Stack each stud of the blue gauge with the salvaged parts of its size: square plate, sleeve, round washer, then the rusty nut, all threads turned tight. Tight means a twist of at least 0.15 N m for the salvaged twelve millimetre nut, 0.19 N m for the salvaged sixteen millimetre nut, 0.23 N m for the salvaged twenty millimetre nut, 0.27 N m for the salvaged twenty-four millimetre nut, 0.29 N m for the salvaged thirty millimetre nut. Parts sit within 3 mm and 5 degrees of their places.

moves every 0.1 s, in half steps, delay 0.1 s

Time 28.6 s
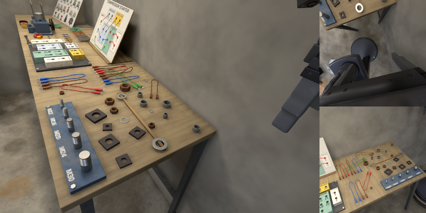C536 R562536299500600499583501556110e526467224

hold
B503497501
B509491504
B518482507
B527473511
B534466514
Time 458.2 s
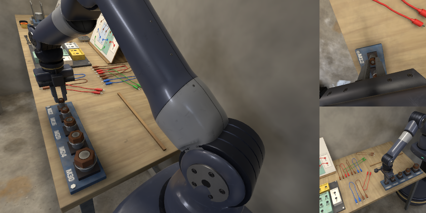C536 R424609384501600501589499545018e480504340

R502498500499610504500
R502498500499610504500
R502498500500610502500
R502498500500612502500
R502498500500610502500
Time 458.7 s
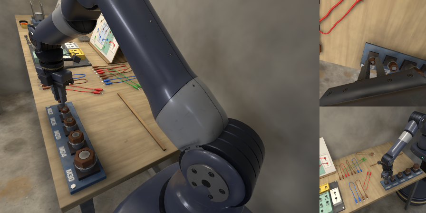C536 R424609384501600500584500446018e480504340

R502498500500612502500
R502498500500610502500
R502498500500612502500
R502498500500604502500
R502498500500588502500
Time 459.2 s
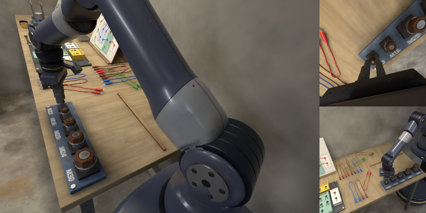C536 R424609384501600500496500400018e480504340

R502498500500564502500
R502498500500532502500
hold
hold
R502498500500500500510
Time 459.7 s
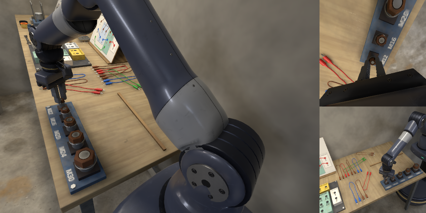C536 R424609384500600500468500405018e480504340

R502498500500500500509
hold
hold
R502498498500484500500
R502498498502446500500
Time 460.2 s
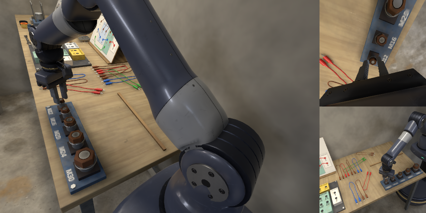C536 R424609384500600500472500404027e480504340

R502498498502412500500
R502498498500396500500
R502498500500392500500
R502498500500390500500
R502498498500388500500
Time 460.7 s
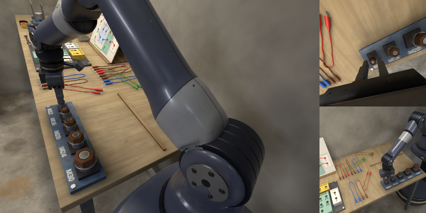C536 R424609384500600500561500421027e481504340

R502498498502388500500
R502498498502390500500
R502498500500390498500
R502500500500390498500
R502500500500390500500
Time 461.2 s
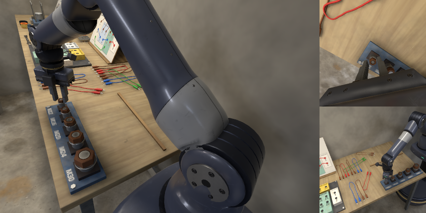C536 R424609384500600500599500513027e480504340

R502498498502388500500
R502496498502390500500
R502498498500390498500
R502498500500390498500
R502498500500388500500
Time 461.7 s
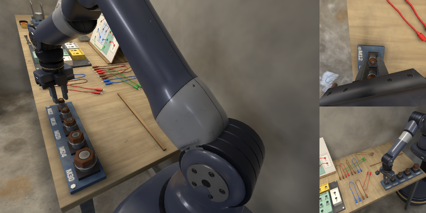C536 R424609384500600500538500592027e480504340

R504498499502390500500
R504498499502390500500
R502498498500390500500
R502498500500388498500
R502498500502390498500
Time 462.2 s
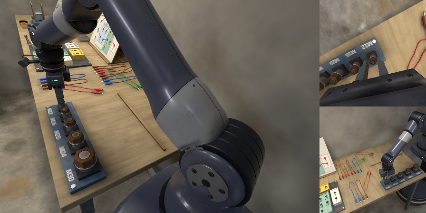C536 R424609384500600500439500579027e481504340

R502498498502390500500
R502498498500390500500
R502498500500396500500
R502500500502412500500
R502498500502434500500
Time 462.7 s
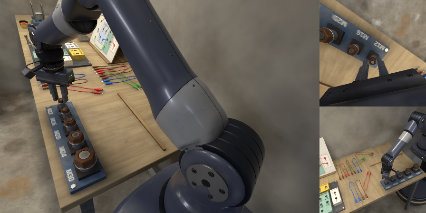C536 R424609384500600500400500495027e481504340

R502498498500466500500
hold
hold
R502498500500500500473
hold
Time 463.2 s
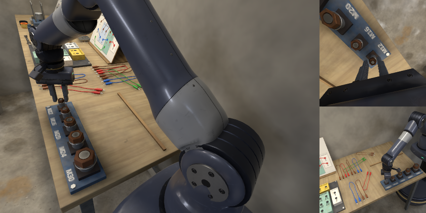C536 R424609384500600500402500480024e480504340

hold
hold
R502498498500516500500
R502498498500556500500
R502498498500588502500
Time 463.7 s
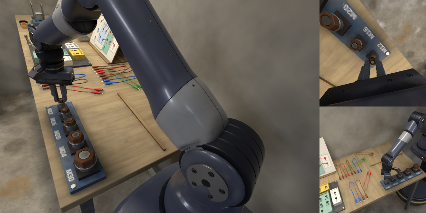C536 R424609384500600500400500499018e480504340

R502498498500604502500
R502498498500608502500
R502498498500610502500
R502498498500610502500
R500498498500612502500
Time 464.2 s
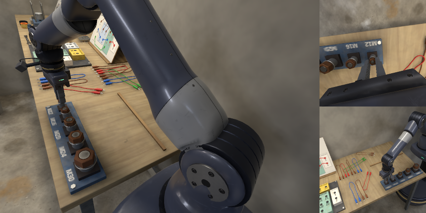C536 R425609384501600501446500584018e480504340

R500498500500612502500
R500498500499610504500
R500498500499610504500
R500498500500610502500
R500498500500610502500
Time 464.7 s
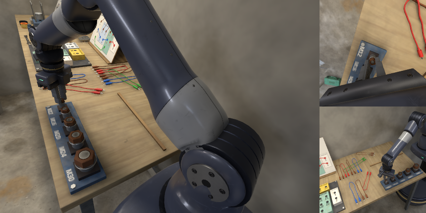C536 R425609384501600500546499589018e480504340

R500498500500610502500
R502498500500610502500
R502498500500612502500
R502498500500610502500
R502498500499610504500
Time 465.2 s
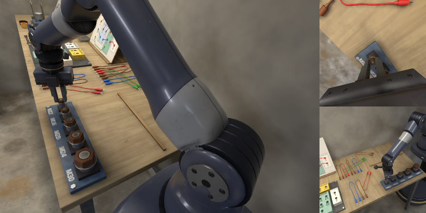C536 R424609384501600500600499505018e480505340

R502498500499610504500
R502498500500612502500
R502498500500612502500
R502498500500612502500
R502498500500606502500
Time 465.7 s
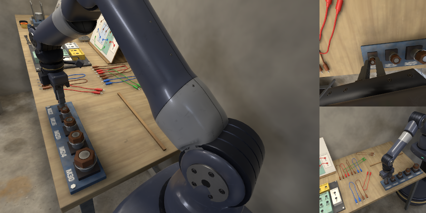C536 R424609384500600500555500416018e480504340

R504498501500590502500
R504498501500572502500
R504498501500560500500
R504498501500556500500
R504498501500554500500
